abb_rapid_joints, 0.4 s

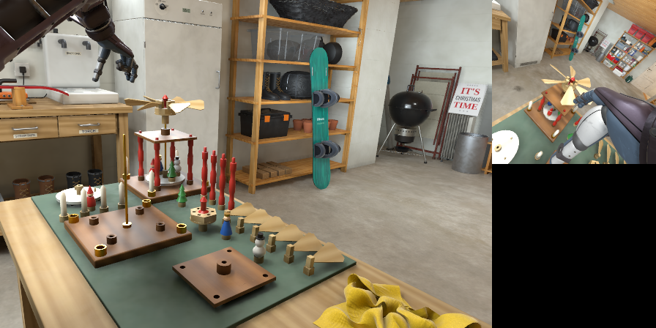R joints 129 8 -114 81 97 -61 83, 564 78 367, 3 21 -98, 99 -10 1, 81, tips 13 -11 103, 20 89 104, 5 90 105, -9 34 56, -18 33 50. Torso joints 616. Base. Camera -81 -707 422, 83 49 -26, 52 -85 6
MoveAbsJ [129.5,7.9,-114.4,80.7,97.1,-60.5,82.7], vmax, fine, tool0;
g_MoveTo 80.6;
Set_thumb [12.6,-10.6,103.2];
Set_index [19.9,88.9,104.3];
Set_middle [5.2,89.6,105.3];
Set_ring [-8.6,34.0,55.5];
Set_little [-18.2,32.6,50.4];
Set_torso [615.9];
Set_base [0.0,0.0,0.0];

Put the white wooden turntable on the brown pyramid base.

MoveAbsJ [129.5,7.6,-114.4,80.6,97.2,-60.6,82.7], vmax, fine, tool0;
Set_thumb [12.5,-10.3,103.3];
Set_index [19.9,89.0,104.3];
Set_middle [4.8,89.6,105.3];
Set_ring [-8.7,33.6,56.1];
Set_little [-17.7,32.4,50.5];
Set_base [7.5,-78.9,9.3];
